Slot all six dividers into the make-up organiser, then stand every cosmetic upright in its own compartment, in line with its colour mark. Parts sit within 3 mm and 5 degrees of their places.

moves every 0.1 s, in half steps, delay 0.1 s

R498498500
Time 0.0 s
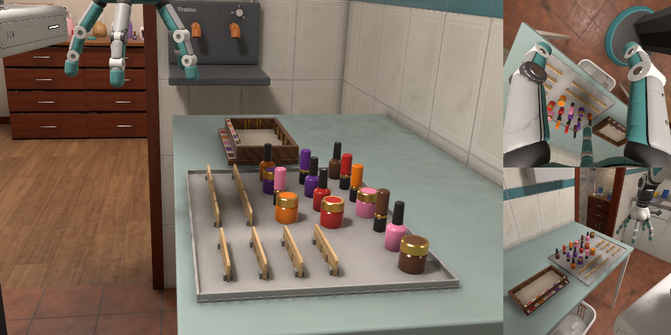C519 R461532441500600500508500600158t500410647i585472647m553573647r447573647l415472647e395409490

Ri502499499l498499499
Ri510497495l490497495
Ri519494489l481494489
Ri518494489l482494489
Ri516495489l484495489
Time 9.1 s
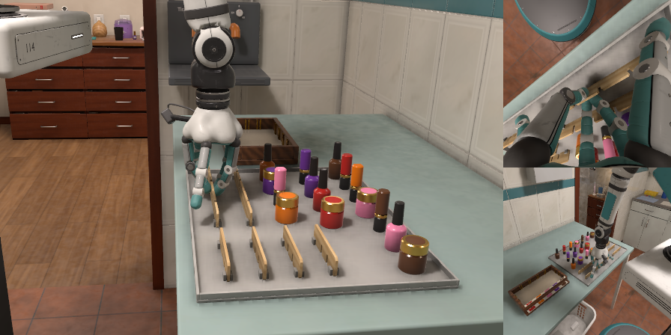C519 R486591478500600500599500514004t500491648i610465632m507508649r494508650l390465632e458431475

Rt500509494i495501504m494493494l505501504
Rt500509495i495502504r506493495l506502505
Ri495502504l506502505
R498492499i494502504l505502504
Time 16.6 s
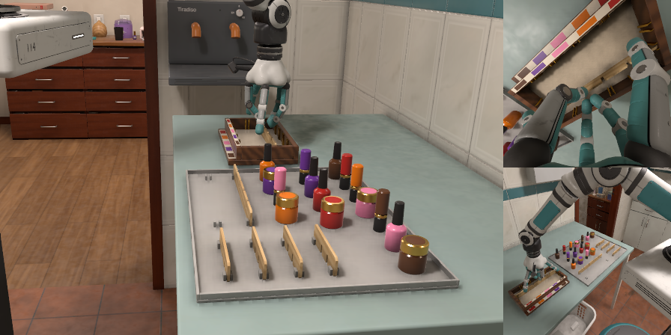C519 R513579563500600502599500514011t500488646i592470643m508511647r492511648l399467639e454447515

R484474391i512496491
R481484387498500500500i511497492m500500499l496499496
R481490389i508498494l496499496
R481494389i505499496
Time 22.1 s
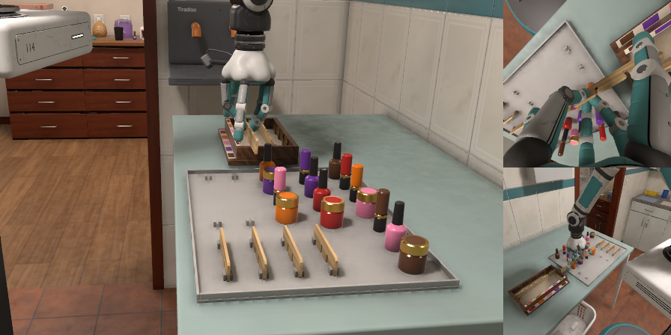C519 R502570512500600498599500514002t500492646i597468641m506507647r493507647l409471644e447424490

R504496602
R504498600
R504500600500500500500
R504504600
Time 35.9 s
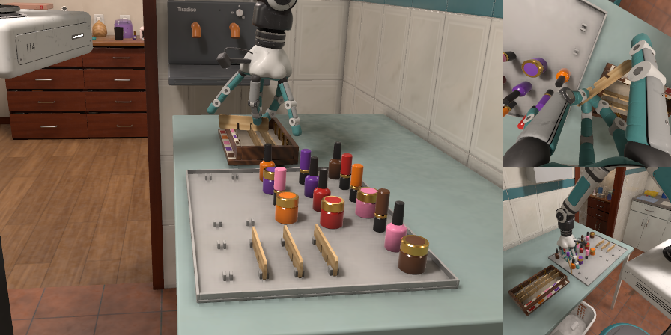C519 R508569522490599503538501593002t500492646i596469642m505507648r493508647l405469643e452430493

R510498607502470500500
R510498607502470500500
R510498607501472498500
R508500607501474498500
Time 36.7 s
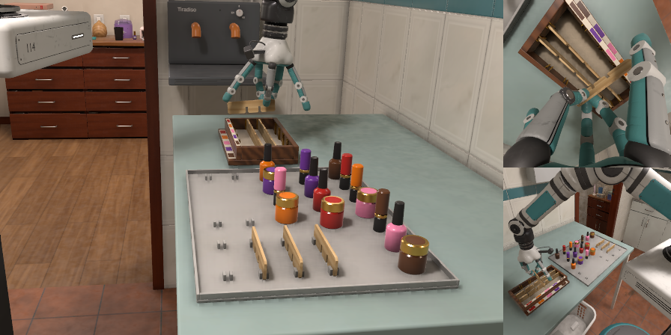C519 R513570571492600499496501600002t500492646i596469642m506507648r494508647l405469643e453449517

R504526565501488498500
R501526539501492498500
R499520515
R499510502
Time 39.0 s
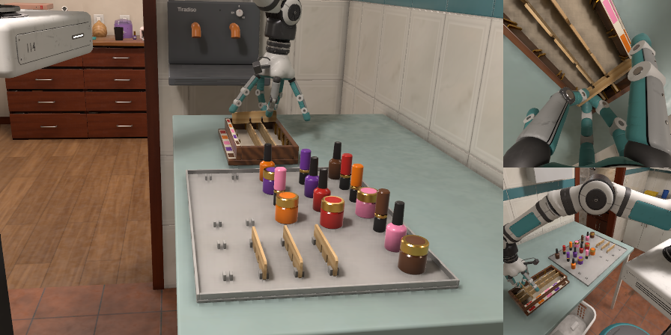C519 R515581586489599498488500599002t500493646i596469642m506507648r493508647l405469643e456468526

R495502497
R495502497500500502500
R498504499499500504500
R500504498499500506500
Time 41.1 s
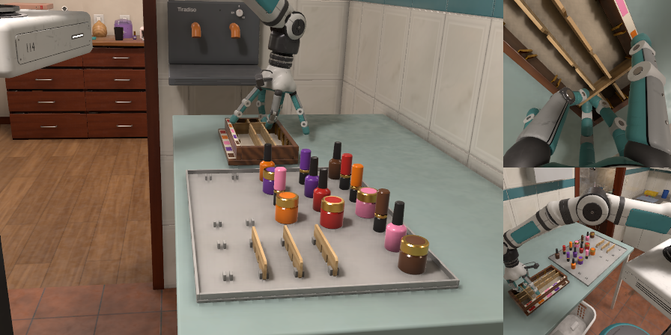C519 R515588586485599499488499599002t500492647i596469642m506507648r494508647l405469643e458477526

Rt500501500m499500500r499500500
R495500497t500499500m500501500r500501500
R495498497r499501500
R495488497t500500499m500501499
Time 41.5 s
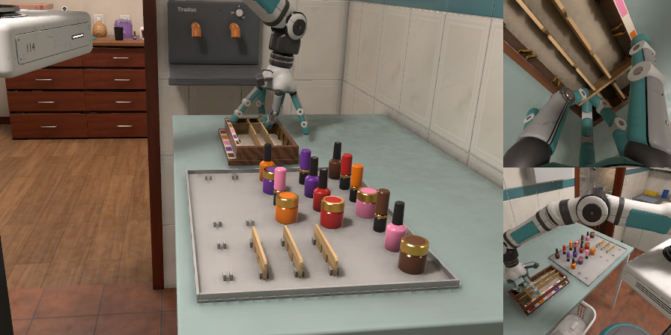C519 R515588586484599498487500599004t500491648i596469642m507508648r494508647l405469643e458478526

R497474495t500499499m501501499r499502499
R497448488t500496499i501500499m503503499r498504499l499500499
R497430478500504498500t500495499i509497494m502503499r499502499l491497494
R495434448500510498500t500497500i510497493l489496493
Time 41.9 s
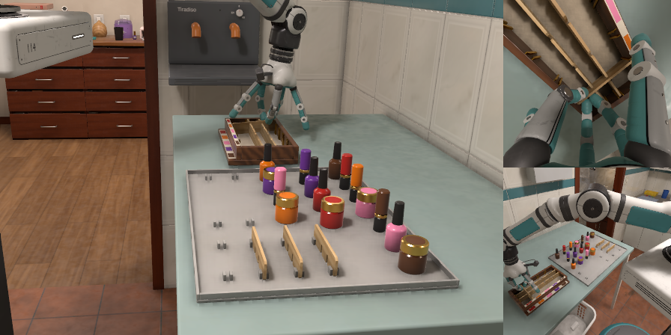C519 R515581585484599498488500599010t500488646i596469642m508510647r492511646l405469643e457468524

R494448415500516500500i509497493m500501500l489496492
R495468396500520502500i505498496l493498495
R496486392500522500500i505498496
R494496390500524500500l496499496
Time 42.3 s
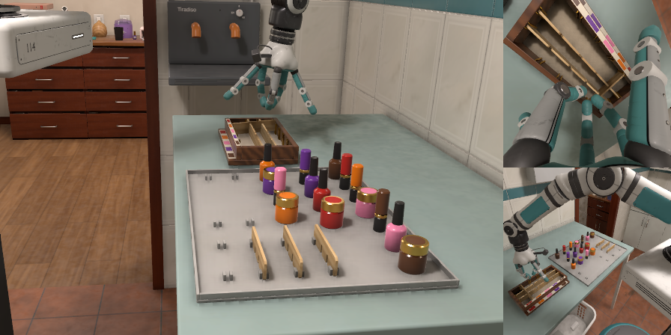C519 R514572569484599500499500600013t500486646i604466637m509512647r491511646l394465635e457453517

R494496390498526500500i504499497l495498495
R494496390498528500500i504499496
R494498390500528500500i504498496l497499497
R494498390500528500500
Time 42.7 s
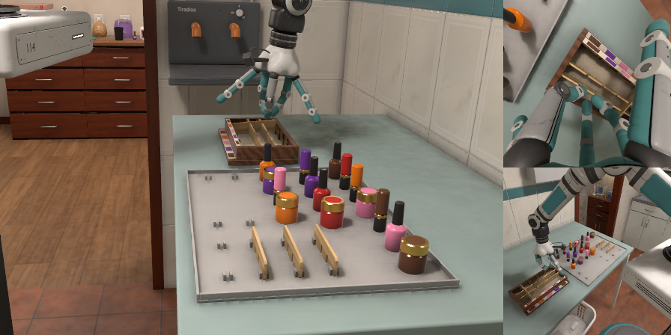C519 R514572546485599503518500598013t500486646i609465633m509512647r491511646l389464630e457442505

R494498390498530500500i502499498
R494498390498532500500
R494498390498532500500
R494498392500532498500
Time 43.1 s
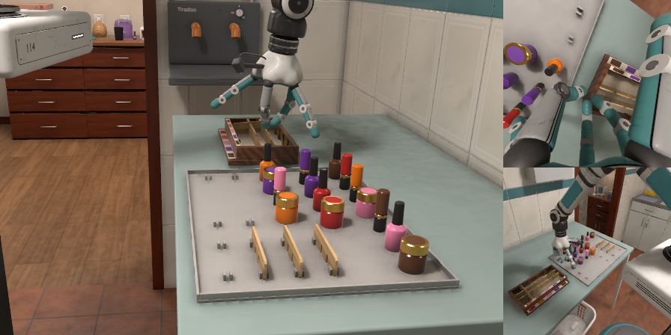C519 R513572522486599506540500591013t500486646i612463629m509512647r491511646l388463629e457435492

R494498392500532498500
R494498390498532500500
R494498390498532500500
R494498390498532500500
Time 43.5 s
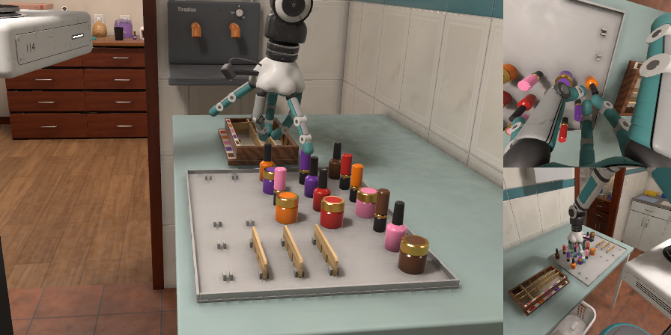C519 R512572498488599510562500579013t500486646i613463629m509512647r491511646l388463629e456430480

R494496390500532500500
R494498390500530498500
R494500390498530499500
R494498392498530500500
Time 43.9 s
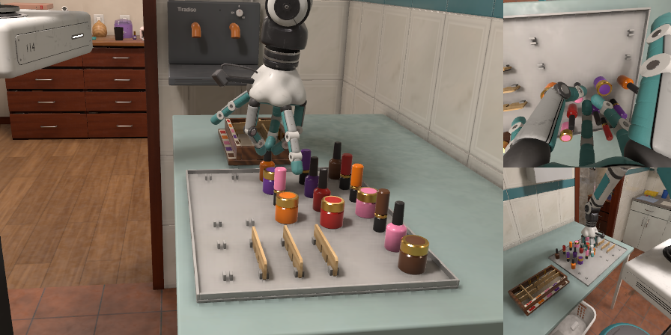C519 R511572475491599512579499562013t500486646i613463629m509512647r491511646l388463629e455428467

R496498392498530500500
R496500390498528500500
R494500390498528500500
R492504393500526500500
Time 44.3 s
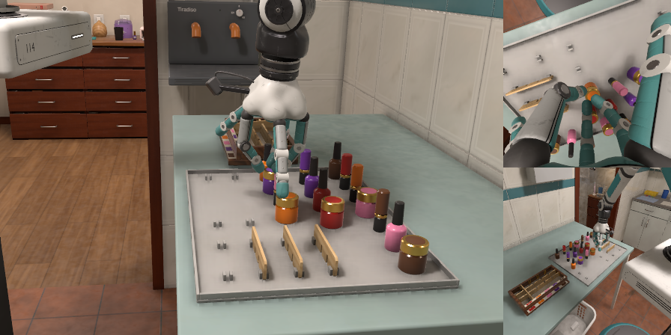C519 R510572451494599513590500543013t500486646i613463629m509512647r491511646l388463629e454428455

R492508393500524498500
R494514392498524499500
R494520399498522500500
R494530417498516500500
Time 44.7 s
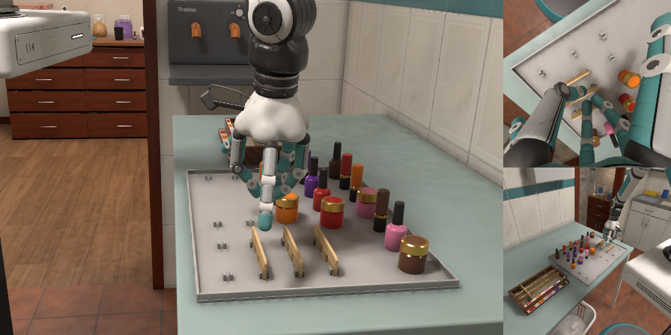C519 R510574427497599514597500524013t500486646i613463629m509512647r491511646l388463629e454431442

R497534439498512500500
R498530466
R497524486
R497512497
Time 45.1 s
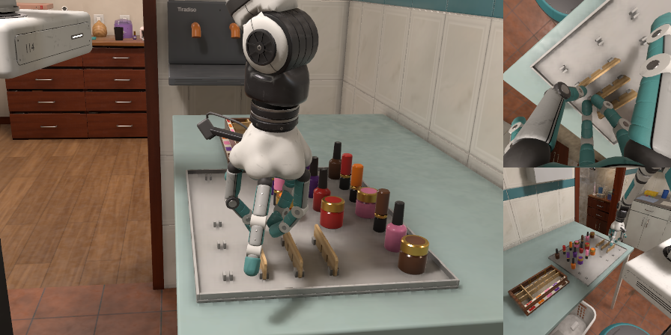C519 R509581413497599514599501515013t500486646i613463629m509512647r491511646l388463629e456438434

hold
hold
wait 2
R499498502
R499500504
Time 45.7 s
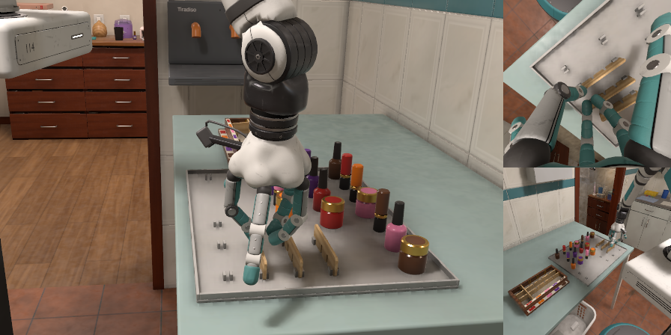C519 R509583413497599514599500515013t500486646i613463629m509512647r491511646l388463629e456439433

hold
hold
hold
R498506500t500499500m500501500r499501500
R496518501500502498500
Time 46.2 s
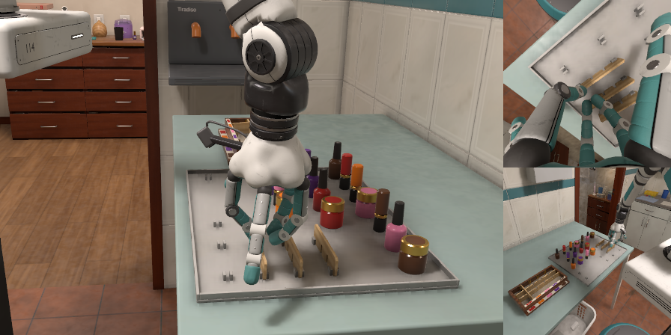C519 R509583413497599514599500515013t500486646i613463629m509512647r491511646l388463629e456439434

R496530501
R496534501t500499500
R498528500
R498516499
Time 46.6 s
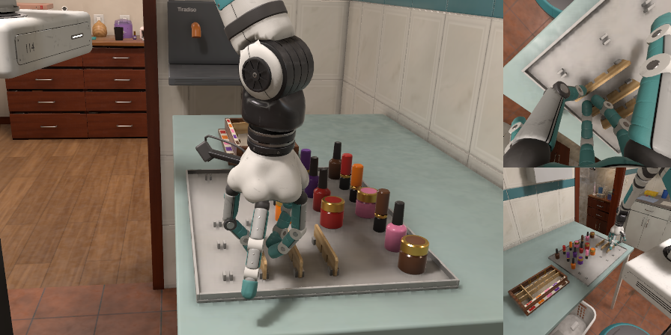C519 R509589413498599514599500514014t500485646i613463629m509512647r491512646l388463629e459443432

R498506499
hold
hold
Rt500501500m499498500r501499500
Rt500505500m497495500r503497500
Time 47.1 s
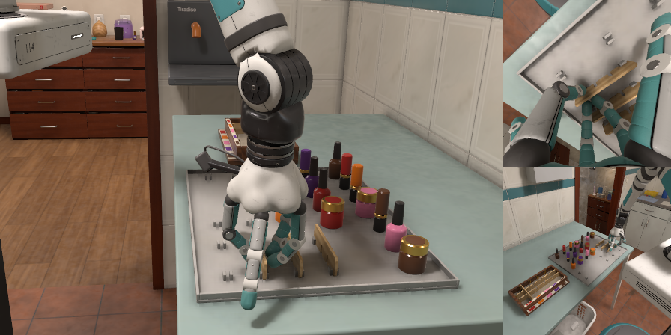C519 R509591413498599513599500514015t500484646i613463629m509512647r491512646l388463629e460444432

hold
Rt500505500m496495499r503496500
Rt500505500m496494501r503496500
Rt500505500m495494502r503496500
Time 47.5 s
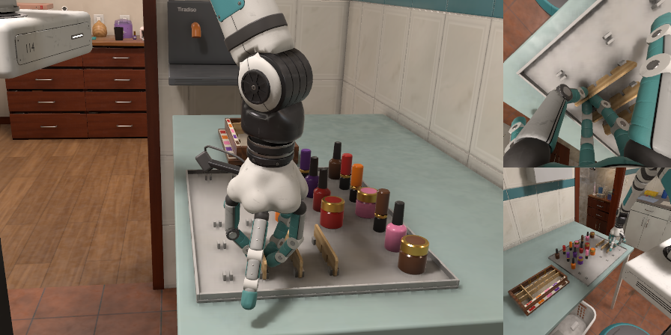C519 R509591413498599513599500514006t500489647i613463629m507508647r493510647l388463629e460444432

Rt500500499m498498499r505495501
Rt500503498m496495496
Rt500507496i498501502m493492494r505495495l502501502
Rt500512494i494502505m491489493r507492491l504501504
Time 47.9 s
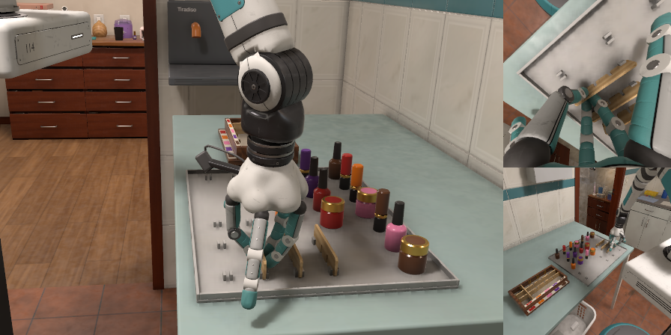C519 R509591413498599513599500514004t500490647i613463629m506507650r493507650l388463629e460444432

Rt500512493m490488492r507492491l506502505
Ri494502505l506502505
R498496500i494502505l506502505
R498486500i494502505l506502505
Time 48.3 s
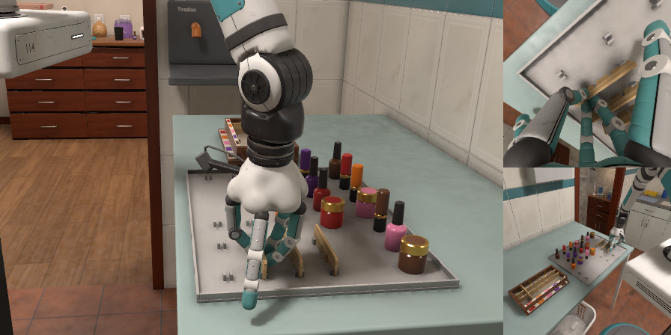C519 R509591413498599513599500514002t500492647i607465634m506507649r494507647l393465634e460444432

R499472502i494502504l506502504
R498450507i494502504l506502504
R496428516500504500500i494502504l506502504
R495420538500508500500i493502504l507502504
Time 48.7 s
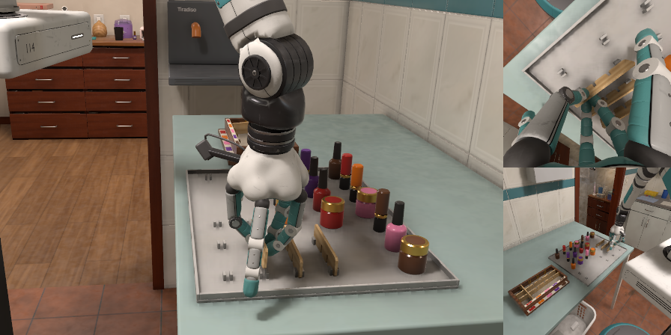C519 R509585414498599513599500514002t500492646i599468640m505507649r494507647l400468639e457440433

R495422563500512500500l507502504
R494438584500518500500
R491456597500524500500i496501502m491487491l505502502
R491472605500526502500
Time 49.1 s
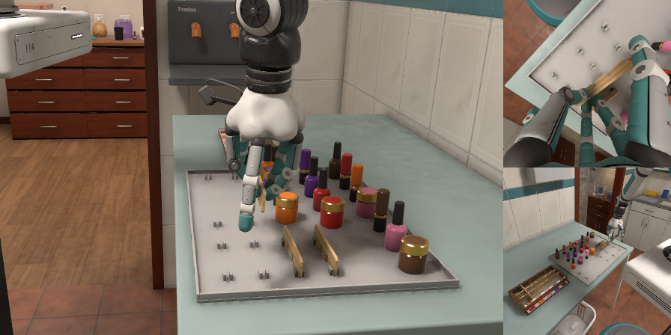C519 R508570426500599513600499505002t500492646i593469643m505507649r494507647l407470644e450427443

R491480607500528500500
R491488607500530500500
R491494607500532500500
R491498607500534500500
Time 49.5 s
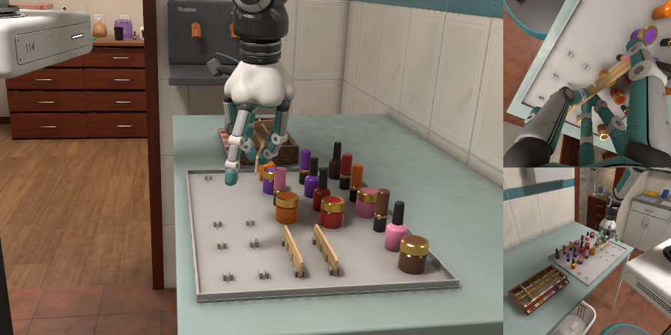C519 R507565450502599512599499484001t500492646i590470645m506506649r494507647l411471645e446421456

R491498607502534500500
R491498607502534500500
R491498605500536500500
R491498605500536502500
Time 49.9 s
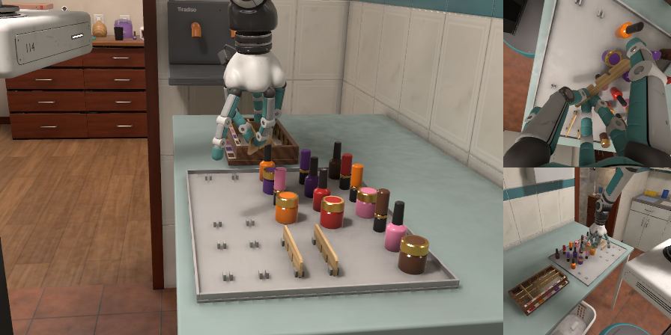C519 R505565474505599510591499459001t500492646i590470645m506506649r494507647l411471645e444419467

R491498607500536502500
R491498607500538500500
R489498608500538500500
R491498607502536500500
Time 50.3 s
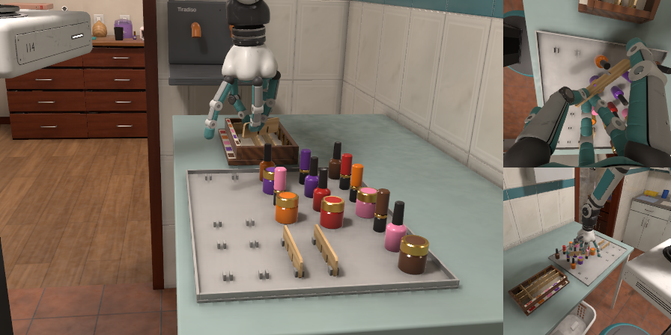C519 R504565497507600507576499436001t500492646i590470645m506506649r494507647l411471645e443419479

R491498605502536500500
R491498605500536502500
R491498607500534502500
R491500607500534500500
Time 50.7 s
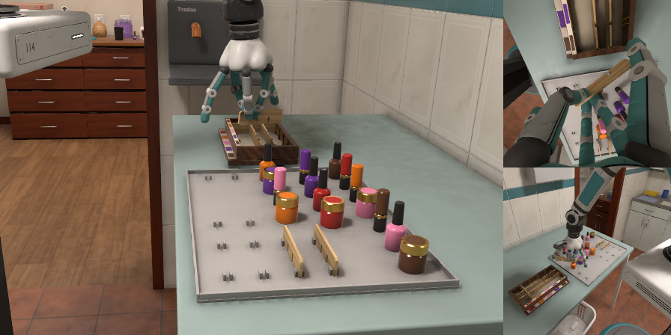C519 R502565521508600504556499417001t500492646i590470645m506506649r494507647l411471645e442421491

R491502605500532500500t500510494i499501500r507493494
R491504605502530501500
R491508605502530501500
R492516603502528500500
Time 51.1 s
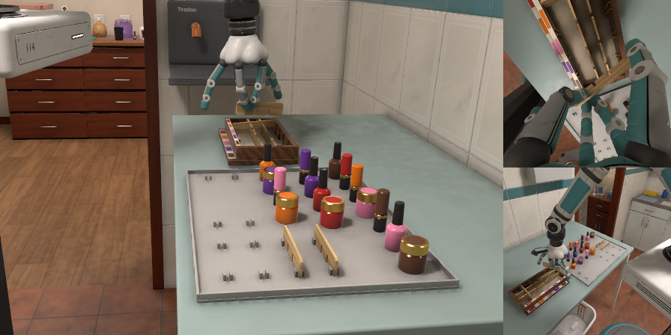C519 R501566545508600502535499406002t500492646i589471645m506506649r494507647l411471645e442426503

R491522599500524500500m490486490r507493495
R493530580500518500500
R494536559502512500500
R495534532r507492493
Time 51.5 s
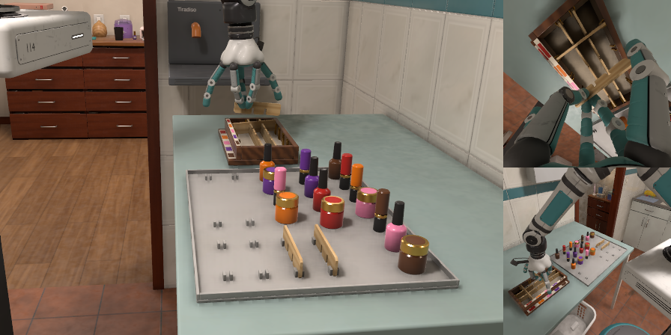C519 R499571566508600500517498402002t500492646i589471645m506506649r494507647l411471645e443436516

R497524511502502500500
R498510500
hold
hold
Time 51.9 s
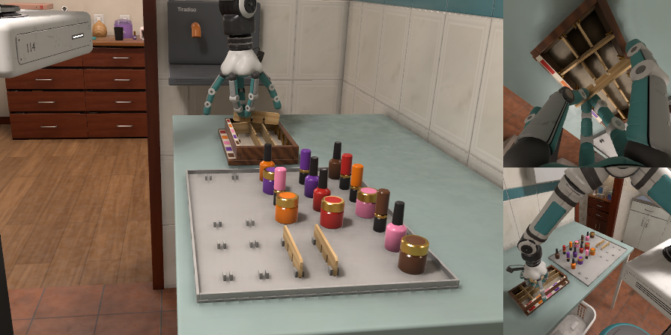C519 R499577571508600500514499401001t500492647i589471645m506506649r494507646l411471645e444441520

hold
hold
R497498497
hold
R497496497
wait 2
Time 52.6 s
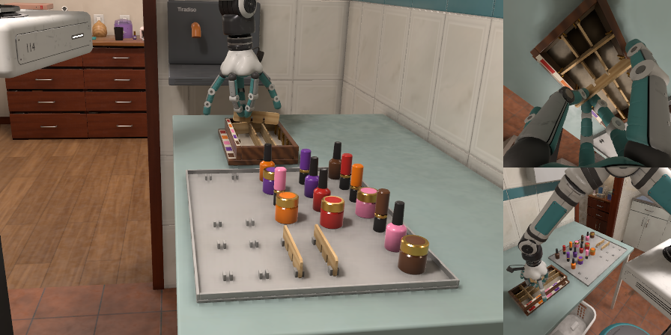C519 R499577571508600501515499401001t500492647i589471645m505506649r494507646l411471645e444441519

hold
R499502496499504494500
R499508496496508491500
R497510497
R498510499
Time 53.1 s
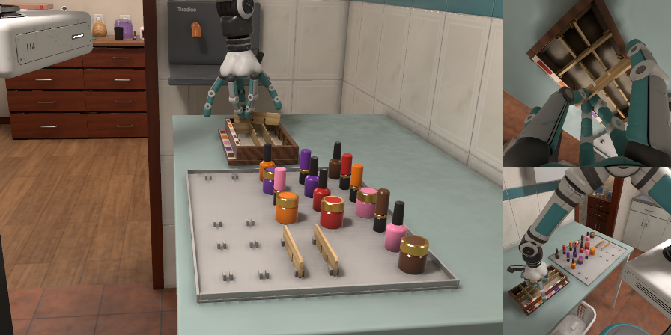C519 R499578570511599499512497401001t500492647i589471645m506506649r494507646l411471645e444441520

R500508498
R499508496
R500506498
R500504498
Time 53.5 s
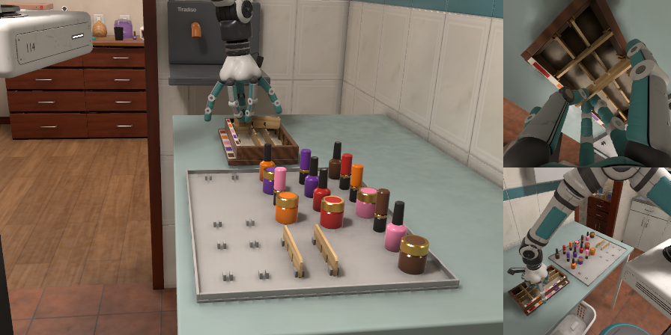C519 R499581570512599498511497401001t500492647i589471645m506506649r494507646l411471645e444443521

R500502498501500498500
R500502498501500496500
R498502499501500496500m490485490r507493495
R496504499501500496500
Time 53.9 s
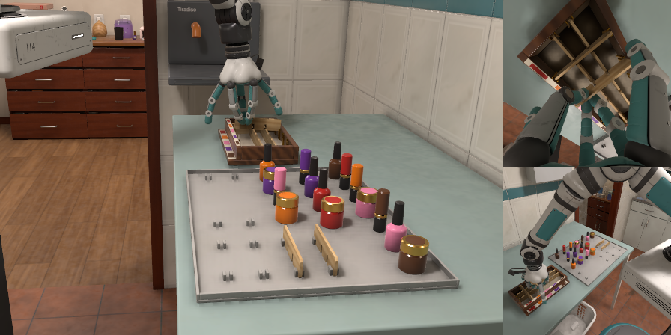C519 R500582570513599499511497401001t500492647i589471645m505506649r494507646l411471645e445443521

R496504499501500496500
R495504497501500496500m490485489r507492494
hold
hold
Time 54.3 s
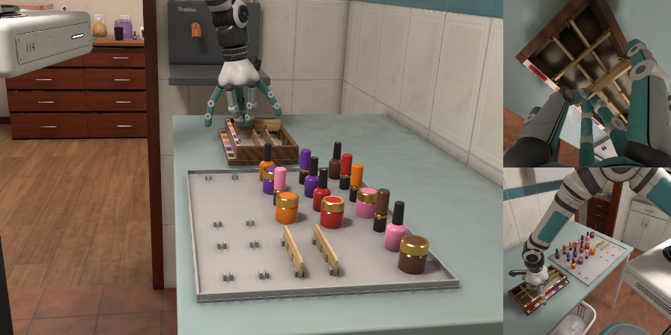C519 R499583570516599499511497401001t500491647i589471645m506506649r494507647l411471645e444443522

R498498499
hold
hold
R498502499
R496510499
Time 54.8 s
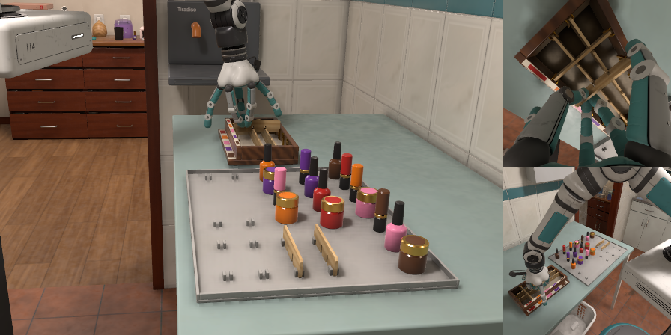C519 R499583570517599499511497401001t500491647i589471645m505506649r494507647l411471645e444443522

R496514499
R498514499
R500510498
R498510499
